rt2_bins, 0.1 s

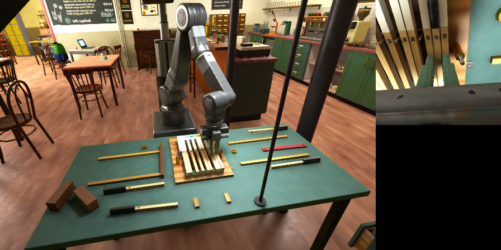R 479 137 810, 7 0 -100, 0 100 0, 13. Base. Camera 1131 -67 1323, -86 13 -49, 16 99 -3

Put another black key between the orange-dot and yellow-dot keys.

0 128 128 135 128 128 128 224 128 128 128
